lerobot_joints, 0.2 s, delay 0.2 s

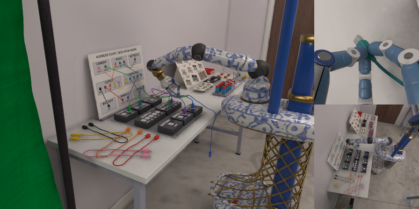R joints -28 70 -37 56 14 97 -36, 530 38 855, -53 -36 -77, 63 43 -64, 7, tips 0 -8 144, 12 5 146, -12 4 146. Torso joints 508. Base. Camera -192 1474 1375, 49 -80 -34, -85 -52 0
{"j1.pos": -27.9, "j2.pos": 69.6, "j3.pos": -37.0, "j4.pos": 55.7, "j5.pos": 14.4, "j6.pos": 97.4, "j7.pos": -35.8, "grip.pos": 5, "thumb_x.pos": 0.0, "thumb_y.pos": -7.6, "thumb_z.pos": 143.6, "index_x.pos": 12.4, "index_y.pos": 4.6, "index_z.pos": 146.1, "middle_x.pos": -12.5, "middle_y.pos": 4.2, "middle_z.pos": 146.4, "t1.pos": 508.1, "forward.pos": 0.0, "left.pos": 0.0, "turn_left.pos": 0.0}

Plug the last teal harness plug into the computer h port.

{"j1.pos": -26.2, "j2.pos": 57.9, "j3.pos": -33.0, "j4.pos": 67.3, "j5.pos": 16.6, "j6.pos": 89.1, "j7.pos": -48.5, "grip.pos": 3, "thumb_x.pos": 0.0, "thumb_y.pos": -2.6, "thumb_z.pos": 140.6, "index_x.pos": -13.6, "index_y.pos": -2.5, "index_z.pos": 130.1, "middle_x.pos": 13.5, "middle_y.pos": -2.8, "middle_z.pos": 130.4, "t1.pos": 508.1, "forward.pos": 0.0, "left.pos": 0.0, "turn_left.pos": 0.0}
